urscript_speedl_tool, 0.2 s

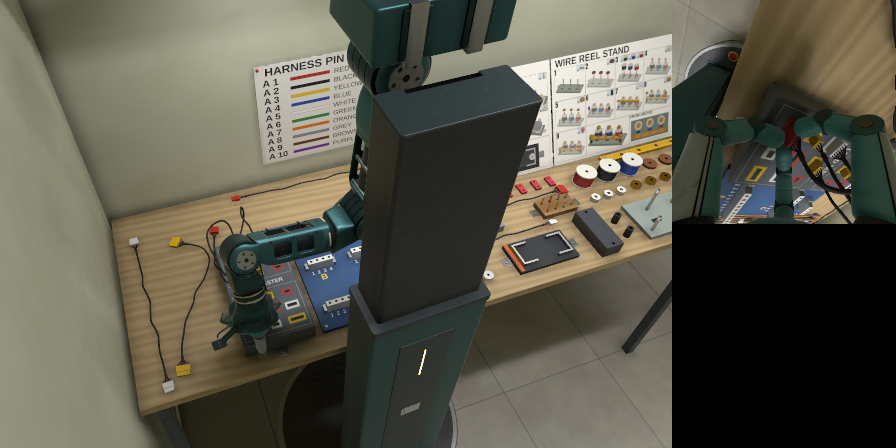R -154 1092 662, -6 98 20, -34 -21 92, 17, tips 0 -9 129, 18 10 136, -18 10 136. Base. Camera 1924, 1 75 67, 100 -2 0

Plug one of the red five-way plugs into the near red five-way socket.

speedl(in_tool([0.000, 0.000, 0.000, 0.00, 0.00, 0.00]), a=5)
rq_move(251)
set_thumb([0.000, 0.000, 0.000])
set_index([0.000, 0.000, 0.000])
set_middle([0.000, 0.000, 0.000])
set_base([0.000, 0.000, 0.00])
